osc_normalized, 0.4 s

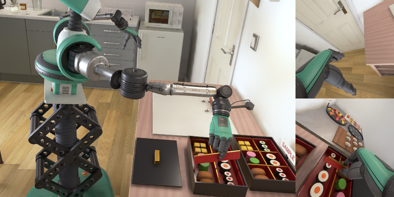R 469 -688 104, -8 -10 -99, -42 -90 12, 0, tips 14 40 125, 16 55 125, 6 45 64, -10 42 56, -22 41 52. L 423 339 211, 0 0 -100, -98 -18 0, 96, tips 15 12 123, 21 -106 124, 4 -106 125, -13 -107 122, -28 -104 102. Base. Camera -73 -1354 689, 32 85 -43, 95 -32 7

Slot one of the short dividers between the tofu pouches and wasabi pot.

[-0.007, 0.005, -0.048, 0.000, 0.000, 0.000, 1.00, 0.007, -0.001, -0.004, 0.000, 0.000, 0.000, 0.000, 0.000, 0.000, 0.000, 0.000, 0.000, 0.000, 0.000, 0.000, 0.000, 0.000, 0.000, 0.000, 0.000, 0.000, -1.00, 0.000, 0.000, 0.000, 0.000, 0.000, 0.000, 0.000, 0.000, 0.000, 0.000, 0.000, 0.000, 0.000, 0.000, 0.000, 0.000, 0.000, 0.000]
